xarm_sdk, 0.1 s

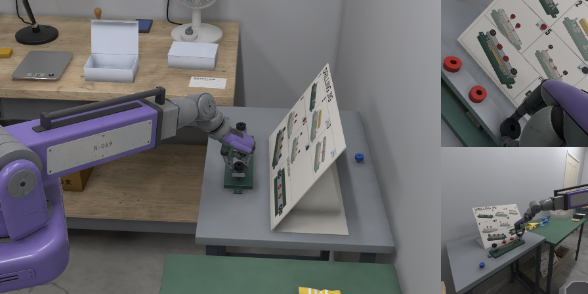R 611 243 906, -2 1 -100, 99 -11 -2, 5, tips 15 30 121, 16 68 122, 7 33 71, -8 28 64, -17 31 57. Base. Camera 188 -968 1844, 24 79 -57, 96 -29 1
arm.set_servo_cartesian([611.0, 243.2, 905.8, -179.1, -0.5, 83.5])
arm.set_gripper_position(44)
arm.move_thumb(15.1, 30.4, 121.4)
arm.move_index(15.6, 67.8, 122.4)
arm.move_middle(7.0, 32.6, 70.6)
arm.move_ring(-7.6, 28.4, 64.1)
arm.move_little(-17.0, 31.2, 56.6)
base.move(0.0, 0.0, 0.0)

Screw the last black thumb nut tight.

arm.set_servo_cartesian([612.8, 243.5, 906.0, -180.0, 0.1, 53.2])
arm.set_gripper_position(0)
arm.move_thumb(18.0, 47.2, 115.4)
arm.move_index(17.0, 54.2, 119.4)
arm.move_middle(7.0, 32.3, 71.1)
arm.move_ring(-7.7, 28.4, 62.7)
arm.move_little(-16.6, 31.5, 57.3)
base.move(0.0, -0.2, 0.0)
